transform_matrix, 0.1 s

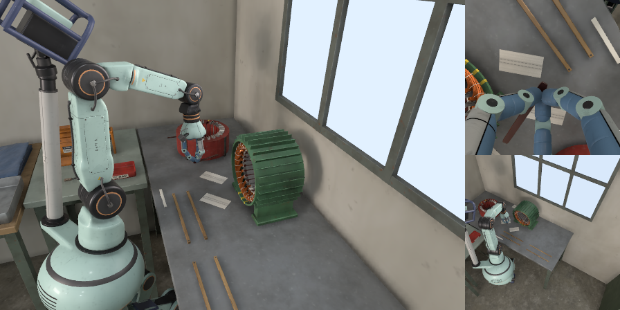R 306 -96 189, -4 -12 -99, 20 97 -13, 0, tips 0 -9 146, 5 4 146, -6 4 146. Base. Camera -467 -828 810, 70 51 -50, 60 -80 2
matrix: -0.979 0.199 -0.044 0.306 0.202 0.972 -0.119 -0.096 0.019 -0.126 -0.992 0.189; gripper: 0.000; thumb: 0.000 -0.009 0.146; index: 0.005 0.004 0.146; middle: -0.006 0.004 0.146
base: 0.000 0.000 0.000

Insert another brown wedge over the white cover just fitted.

matrix: -0.939 0.341 -0.050 0.290 0.345 0.929 -0.137 -0.127 0.000 -0.145 -0.989 0.151; thumb: 0.000 -0.002 0.142; index: -0.003 -0.002 0.140; middle: 0.003 -0.002 0.140
